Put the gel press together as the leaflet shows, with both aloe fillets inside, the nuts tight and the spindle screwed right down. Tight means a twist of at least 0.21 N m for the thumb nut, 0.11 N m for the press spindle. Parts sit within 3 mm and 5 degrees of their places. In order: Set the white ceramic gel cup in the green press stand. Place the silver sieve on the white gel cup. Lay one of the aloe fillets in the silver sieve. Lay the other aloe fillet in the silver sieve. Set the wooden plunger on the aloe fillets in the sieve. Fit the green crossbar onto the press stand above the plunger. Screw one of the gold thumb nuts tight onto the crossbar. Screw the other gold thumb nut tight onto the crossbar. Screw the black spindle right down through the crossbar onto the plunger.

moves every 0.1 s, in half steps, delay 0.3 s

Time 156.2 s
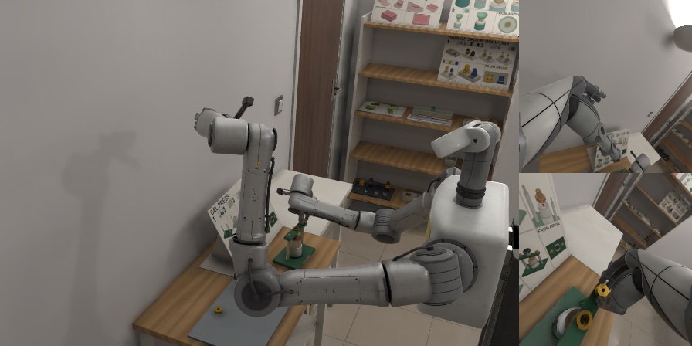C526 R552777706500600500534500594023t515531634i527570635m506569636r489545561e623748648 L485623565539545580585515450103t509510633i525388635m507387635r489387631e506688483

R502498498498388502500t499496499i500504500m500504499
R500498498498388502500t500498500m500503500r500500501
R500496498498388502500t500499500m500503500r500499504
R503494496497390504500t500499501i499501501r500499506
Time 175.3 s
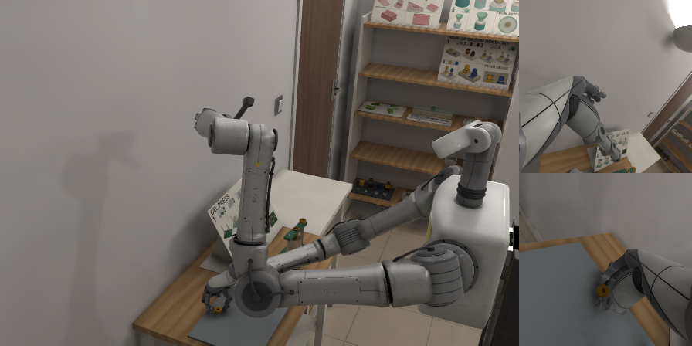C526 R473809607500600499400500497024t515529634i526569635m506569635r489544571e585741619 L485623564539545580585516450103t509510633i525388635m507387635r489387631e506688483

R502464500t502525491r500500497
R504460501t502522493i497488497m499487495r500500497
R504464499t501520494i497490497m499489496r500500497
R504476501t501517495i498492498m499491497r500501497
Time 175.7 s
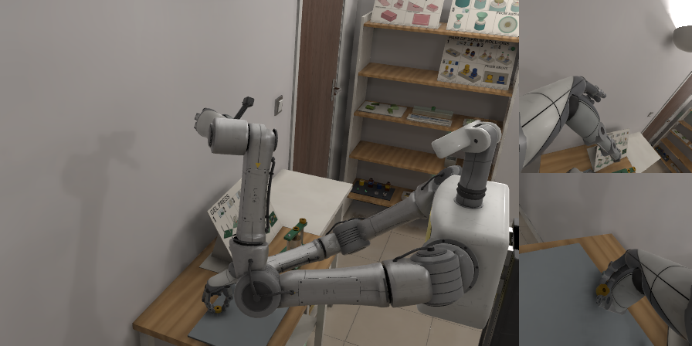C526 R473807607500600499400500497019t516533633i526568635m507568635r489544568e585741621 L485623564539545580585516450103t509510633i525388635m507387635r489387631e507688483

Rt500513496i499494498m500493497r500501497
Rt500510498i499495499m500495498r500501497
Rt500508498i499496499r500501497
Rt500508498
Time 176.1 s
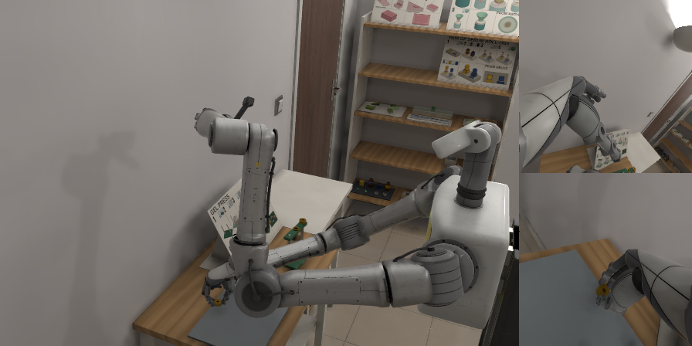C526 R473800607499600500400499498020t516532634i525568635m506568635r489544564e585740624 L485623564539545580585516450103t509510633i525388635m507387635r489387631e506688483

Rt500508498m500496498r500501499
R504496501t500507498i499496499r500501499
Rt500508498
R504498503t500510498m500495499
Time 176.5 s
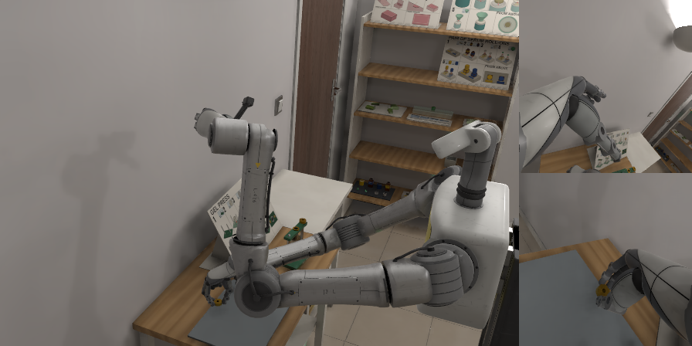C526 R473800607500600499400500497021t515531634i526568635m506568635r489545561e585740624 L485623564539545580585516450103t509510633i525388635m507387635r489387631e506688483

Rt500512497i499494498m500494498
Rt500513497
Rt500511497
R508494503500496500500t500510497i500495499
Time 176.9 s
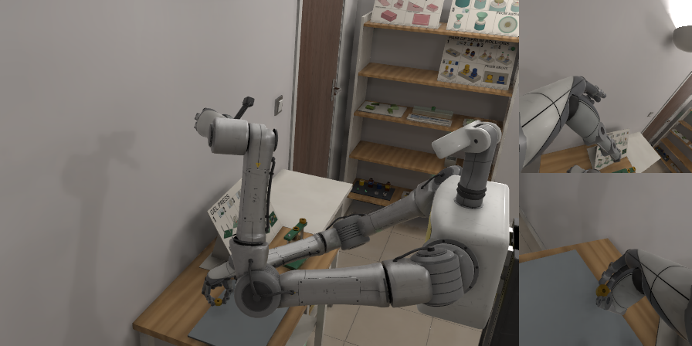C526 R473800607500600499400500497021t515531634i525568635m506568635r489546560e585740624 L485623564539545580585516450103t509510633i525388635m507387635r489387631e506688483

R513490510500494500500t500510497m500495498
R523482523500488500500t500510497i499496499
R533472537500480500500t499510498
R545464551500472500500t499510498
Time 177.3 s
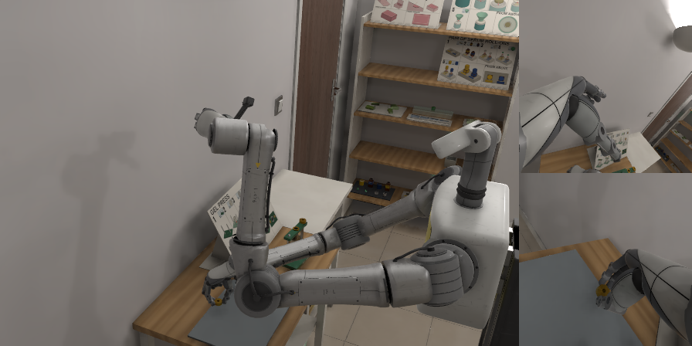C526 R473800607500600499400500497021t515531634i526568635m506568635r489546560e586740625 L485623564539545580585516450103t509510633i525388635m507387635r489387631e506688483

R556456564498466500500t499510498
R563452573498462500500t499510497
R566452576498460498500t499510497
R568456576498458498500t499509497
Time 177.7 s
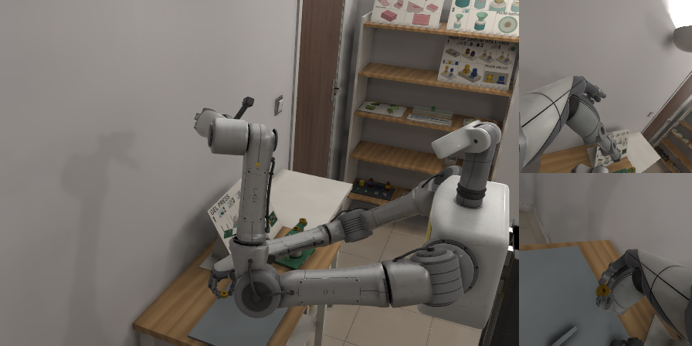C526 R479795614499600500401499483021t515531634i525568635m506568635r489546560e591738635 L485623564539545580585516450103t509510633i525388635m507387635r489387631e506688483

R566460576498458498500t499509497
R568464578498460498500t499510497i499495498
R570468580498460498500t499513497i499494498m500493498
R572472581498460500500t500516496i499492498m500492497
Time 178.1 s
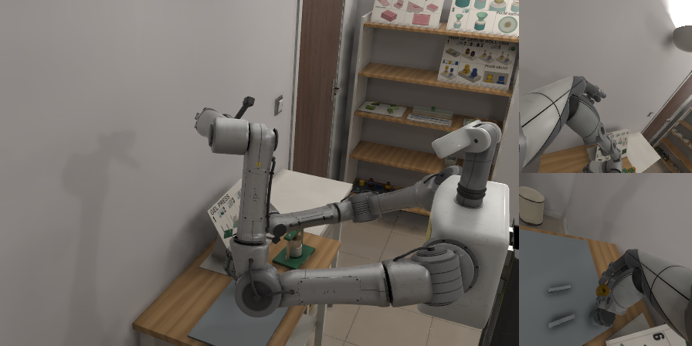C526 R492786629499600500410500456021t515531634i525568635m506568635r489546560e602729654 L485623564539545580585516450103t509510633i525388635m507387635r489387631e506688483

R572474581498460500500t500519494i499491497m500491496
R570474580498460498500t500518495i499492498
R570472578500458498500t499515496i499493498m500492497
R570472578500458498500t499514496i499494498m500493497
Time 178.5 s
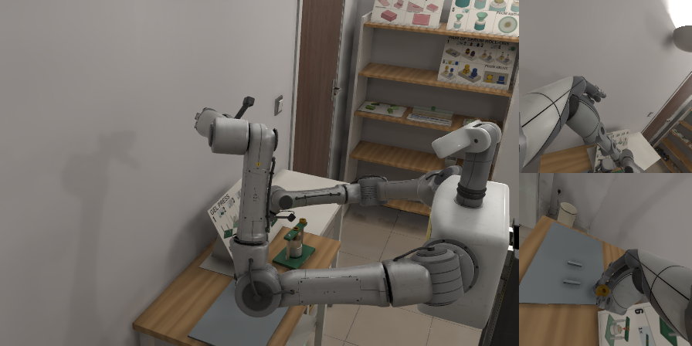C526 R506780646499600500426500432021t515531634i526568635m506568635r489546560e611721665 L485623564539545580585516450103t509510633i525388635m507387635r489387631e506688483

R570472578500460498500t499513496i499495498
R566474576498462498500t499512497m500494498
R563480569498464498500t499511497i499496499e487468508
R553488558500468498500t499512497i499495499
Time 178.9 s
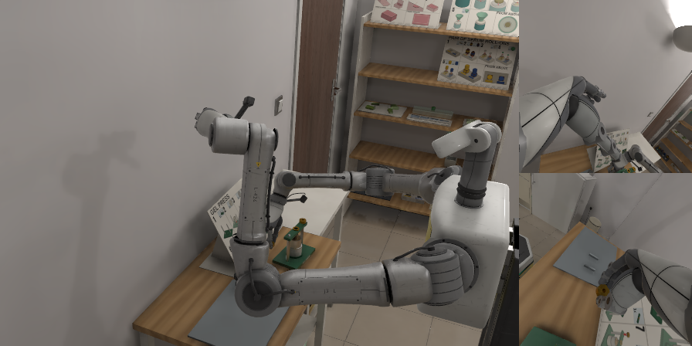C526 R521775663499600500449500414020t515531634i526567635m507568635r489546560e616714671 L485623565539545580585516450103t509510633i525388635m507387635r489387631e506688483

R540496544500476498500t499512497
R527506526500484498500t499511497
R514510512t499511497
R508510503t499510498i499496499
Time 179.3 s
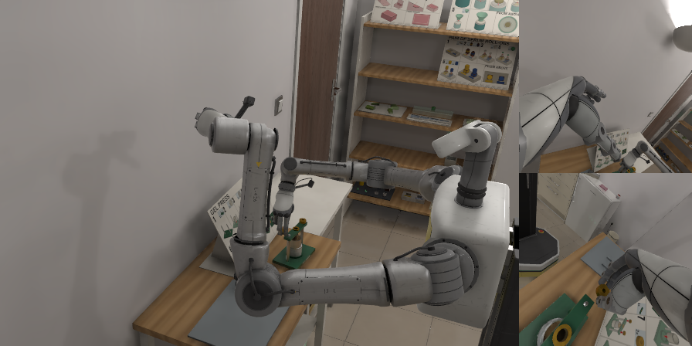C526 R533771678499600500473499404021t515531634i526568635m507568635r489546560e617708674 L485623565539545580585516450103t509510633i525388635m507387635r489387631e506688483

Rt499509498m500494498
R503498496502500498500t499509498m500495498
Rt499509498
Rt499509498i499497499
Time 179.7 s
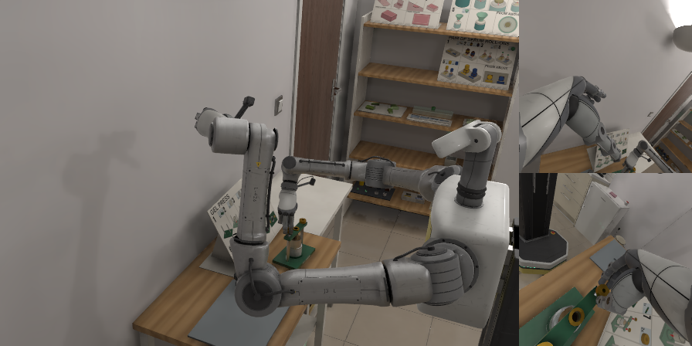C526 R537774682500600499480499402021t515531634i526568635m507568635r489546560e616708673 L485623565539545580585516450103t509510633i525388635m507387635r489387631e506688483

Rt499508498
R503500496t499508498
R503504494t499508498
R503508494500500502500t499509498
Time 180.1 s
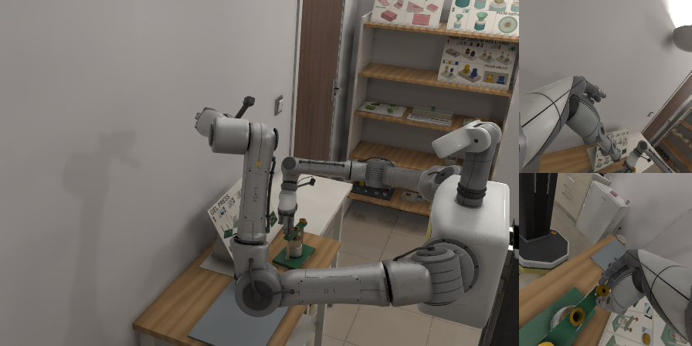C526 R537774682501600500480500402021t515531634i526568635m507568635r489546560e616708673 L485623565539545580585516450103t509510633i525388635m507387635r489387631e506688483

R501508496t499509498
R500504498t499509498
R501502496t499510498i499496499
Rt499510498
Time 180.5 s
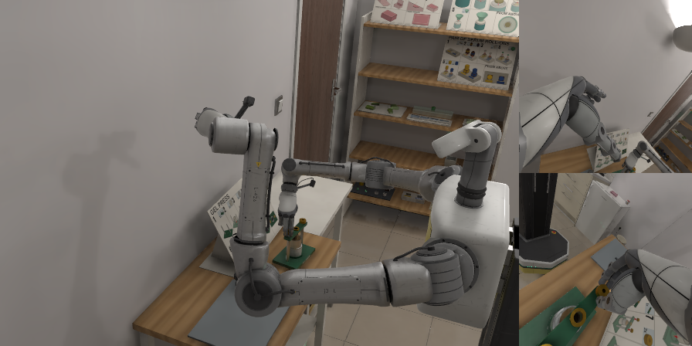C526 R537775682500600500480500402021t515531634i526568635m507568635r489546560e616709673 L485623565539545580585516450103t509510633i525388635m507387635r489387631e506688483

Rt499510498
Rt499510497
Rt499509498i500497499m499497499
R500498498500524500500t499508498
R500498498500568500500t499509498
R502498498502602500500t499510497
